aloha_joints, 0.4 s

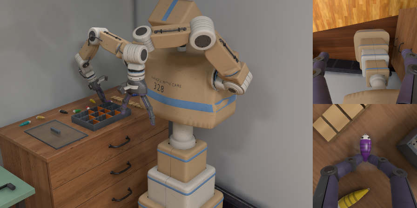R joints 25 109 -104 76 -39 42 19, -94 -650 16, -29 30 -91, 72 69 0, 6, tips 0 -11 146, 0 12 146. L joints 143 -5 -125 77 -63 58 -100, 401 81 294, 0 0 -100, 0 -100 0, 126, tips 0 75 146, 0 -74 147. Torso joints 462. Base. Camera 1316 941 856, -71 -60 -38, -64 77 0
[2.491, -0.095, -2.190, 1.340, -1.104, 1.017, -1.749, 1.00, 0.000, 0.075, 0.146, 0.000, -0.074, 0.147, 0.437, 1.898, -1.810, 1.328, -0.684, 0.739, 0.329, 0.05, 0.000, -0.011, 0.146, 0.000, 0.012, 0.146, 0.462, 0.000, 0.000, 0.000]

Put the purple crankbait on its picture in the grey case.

[2.491, -0.094, -2.190, 1.341, -1.104, 1.016, -1.749, 1.00, 0.000, 0.075, 0.146, 0.000, -0.074, 0.147, 0.432, 1.908, -1.803, 1.334, -0.690, 0.742, 0.324, 0.00, 0.000, -0.008, 0.144, 0.000, 0.007, 0.144, 0.462, 0.000, 0.000, 0.000]
